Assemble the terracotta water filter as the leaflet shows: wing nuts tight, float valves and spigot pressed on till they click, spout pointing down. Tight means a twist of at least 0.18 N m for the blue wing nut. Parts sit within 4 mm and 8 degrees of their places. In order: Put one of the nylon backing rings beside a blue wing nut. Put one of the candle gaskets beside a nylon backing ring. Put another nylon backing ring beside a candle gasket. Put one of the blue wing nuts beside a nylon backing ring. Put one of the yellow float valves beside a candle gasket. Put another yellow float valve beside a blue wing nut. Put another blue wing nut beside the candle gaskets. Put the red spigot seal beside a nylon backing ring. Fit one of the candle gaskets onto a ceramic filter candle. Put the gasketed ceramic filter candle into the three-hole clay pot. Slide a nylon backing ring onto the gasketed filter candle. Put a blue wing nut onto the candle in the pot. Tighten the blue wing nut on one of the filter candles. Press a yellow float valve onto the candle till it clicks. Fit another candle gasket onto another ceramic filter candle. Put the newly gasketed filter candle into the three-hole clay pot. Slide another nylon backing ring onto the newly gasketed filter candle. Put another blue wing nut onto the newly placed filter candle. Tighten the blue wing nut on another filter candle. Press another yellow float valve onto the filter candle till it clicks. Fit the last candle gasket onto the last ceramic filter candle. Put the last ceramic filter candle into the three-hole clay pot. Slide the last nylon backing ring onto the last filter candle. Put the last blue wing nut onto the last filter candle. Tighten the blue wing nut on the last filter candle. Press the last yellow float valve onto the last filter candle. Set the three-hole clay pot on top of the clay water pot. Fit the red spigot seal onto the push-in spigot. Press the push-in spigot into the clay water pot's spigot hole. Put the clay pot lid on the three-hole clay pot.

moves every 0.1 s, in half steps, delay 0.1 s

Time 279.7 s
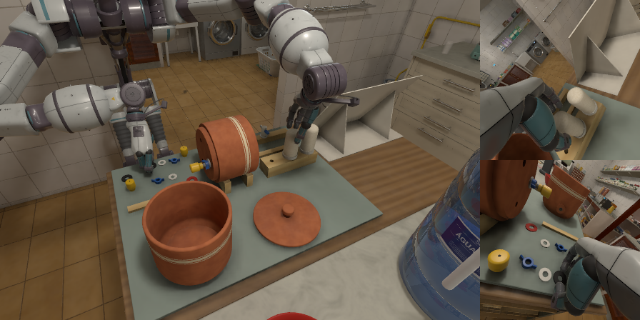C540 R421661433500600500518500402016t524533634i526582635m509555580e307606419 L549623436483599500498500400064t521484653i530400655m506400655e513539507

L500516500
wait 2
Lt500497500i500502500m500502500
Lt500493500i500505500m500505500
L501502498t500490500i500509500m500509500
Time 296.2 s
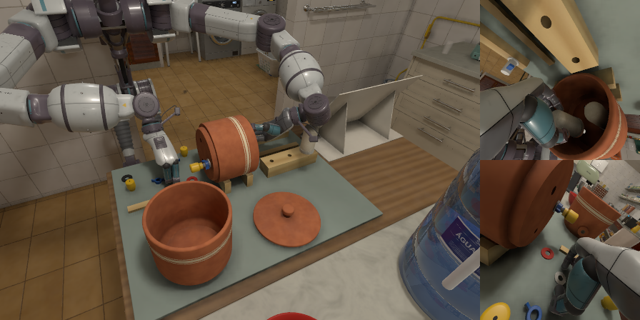C540 R443661419500600500543500410023t524528633i525588635m509554592e321585412 L505626438405489470527421445041t521472653i530412654m505410654e532573544

R500506500
hold
R500500500
hold
R500500500
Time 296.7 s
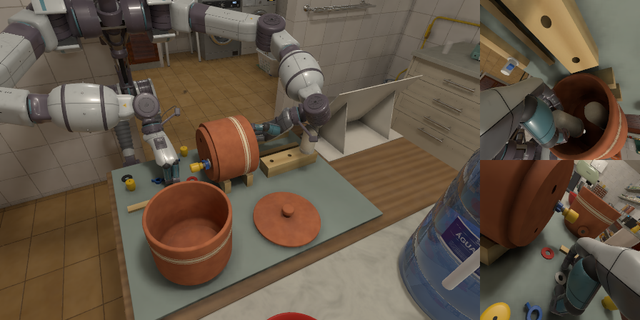C540 R443661419500600500543500410023t524528633i525588635m509554592e321585412 L505626439405489470527421445041t521472653i530412654m505410654e532573544

Ri500500501
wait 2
Rt500503500i500497500
Rt500505500i500495500
hold
Ri501495500
Rt500502500i501495500
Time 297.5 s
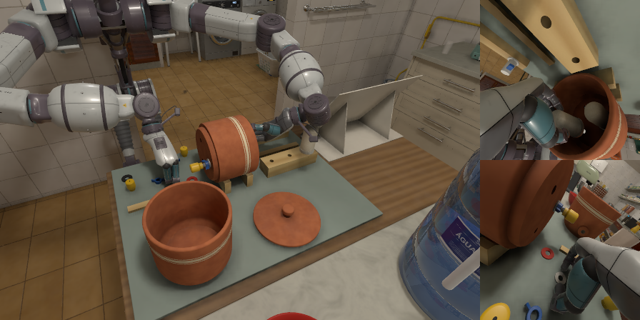C540 R443661419500600500543500410017t524532633i525584635m509554592e321585412 L505626438405489470527421445041t521472653i530412654m505410654e532573544

Ri501495500
Rt500502500i500495500
Rt500503500i500496500
Rt500499500i499500500
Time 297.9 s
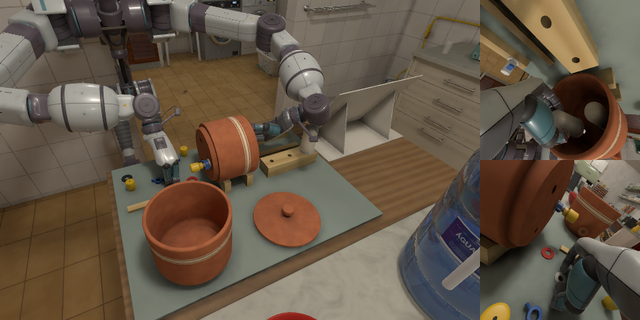C540 R443661419500600500543500410012t524534633i526579635m509554592e321585412 L505626438405489470527421445041t521472653i530412654m505410654e532573544

Rt500501499i500498499m500500499
Rt500502499m500499496
R500502500t500504499i500497499
Rm500500496
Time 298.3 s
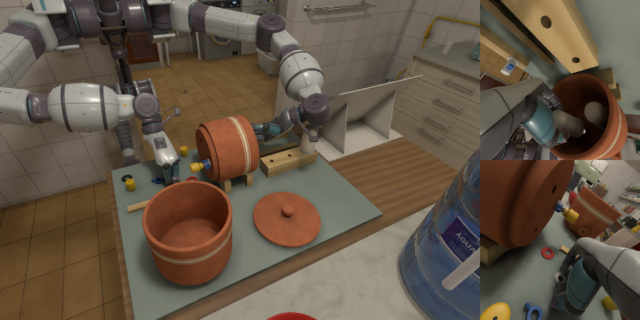C540 R443661419500600500543500410011t524534633i526578635m509554590e321585412 L505626438405489470527421445041t521472653i530412654m505410654e532573544

Ri501496499m500500496
Rm500500496
Rm500500496
hold
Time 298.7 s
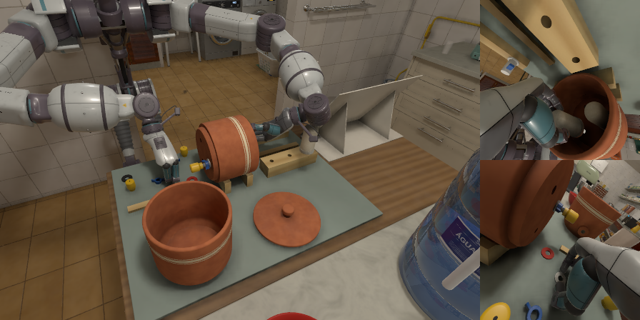C540 R443661419500600500543500410011t524535633i526578635m509554585e321585412 L505626439405489470527421445041t521472653i530412654m505410654e532573544

Rm500501497
hold
R500498500
R500488500
R500472500
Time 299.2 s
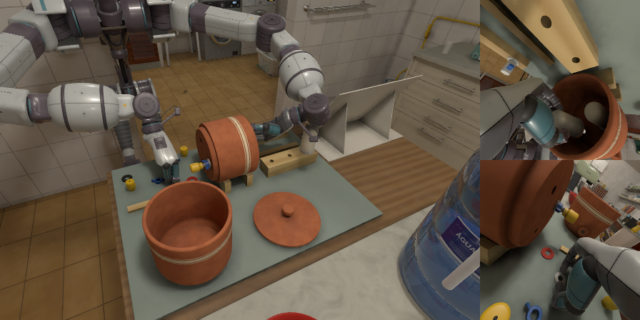C540 R443661419500600500543500410011t524535634i527578635m509555582e321585412 L505626438405489470527421445041t521472653i530412654m505410654e532573544

R500452500
R500444500506504496500e491472496
R501448498516510490500e477484498
R502462496524514482500e469496501
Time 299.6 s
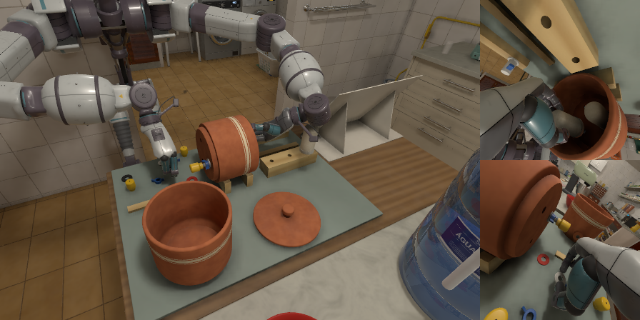C540 R443651419502600503541502409011t524535634i527578636m509555582e320581411 L505626439405489470527421445041t521472653i530412654m505410654e532573544

R502474496529516481500
R500480496530518479500
R502482496530518479500
R501484498530518479500
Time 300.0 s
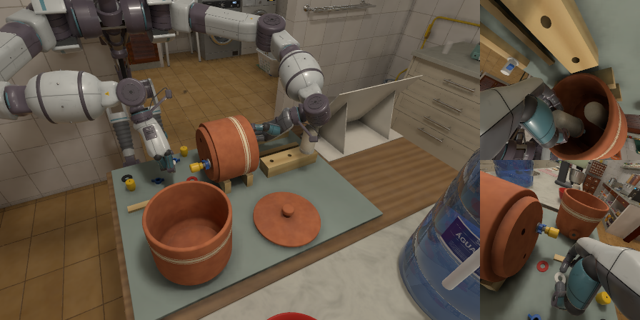C540 R444646419517596521531515406011t524535634i527578636m509555582e313582411 L505626438405489470527421445041t521472653i530412654m505410654e532573544

R504482497530516479500
R501484498529516481500
R501486498529518481500e465518508
R501486498530518479500e464518510
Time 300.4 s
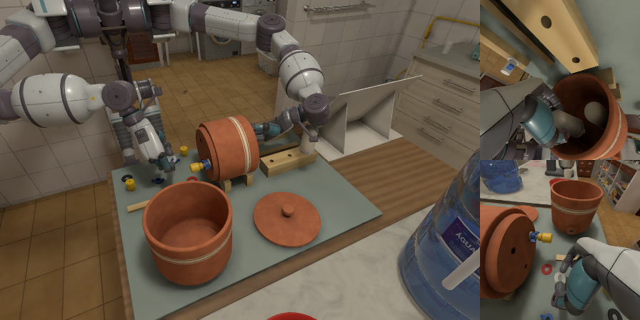C540 R445642419533587537523531408011t524535634i527578636m509555582e306587413 L505626438405489470527421445041t521472653i530412654m505410654e532573544

R502484496528518478500
R501484498528518478500
R500486500530518479500
R502486501530518479500
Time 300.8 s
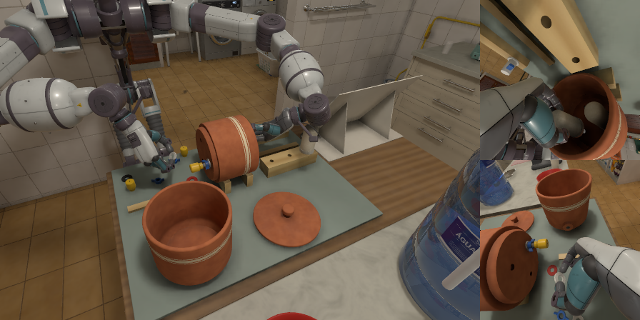C540 R446638419551572548517546413011t524535634i527578636m509555582e299591415 L505626438405489470527421445041t521472653i530412654m505410654e532573544

R502486501530518479500 Lt503475494
R502488501528516478500
R502488501528516478500e471522515
R502486501530518479500
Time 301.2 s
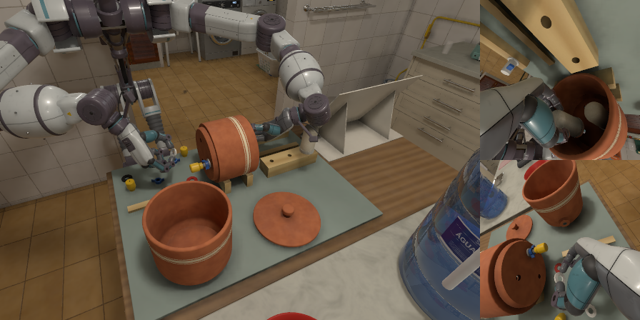C540 R448634420566552554515561422011t524535634i527578636m509555582e293597418 L505626438405489470527421445041t522472653i530412654m505410654e532573544

R502486501530518479500
R503488504530518479500
R505488504528518478500
R503488504527518480500
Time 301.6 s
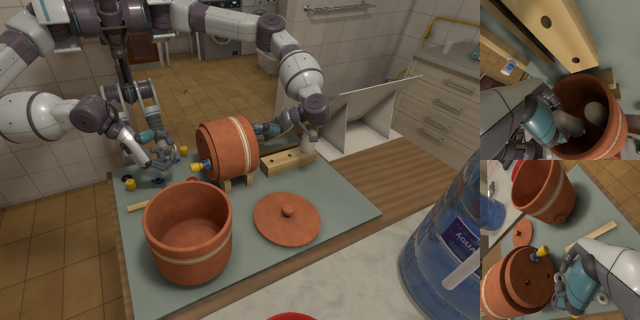C540 R449630420579530553515574435011t524535633i527578636m509555582e288602421 L505626438405489470527421445041t522472653i530412654m505410654e532573544

R503488504530518479500
R505486504530516479500
R510488507527516480500e490528515
R519490511521514483500
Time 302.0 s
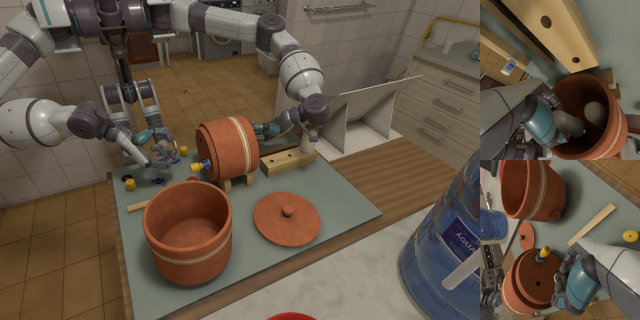C540 R450627421588508547519584449011t524535633i527578636m509555582e284609425 L505626438405489470527421445041t522472653i530412654m505410654e532573544

R528494516513508491500
R529498514
R518500509
hold
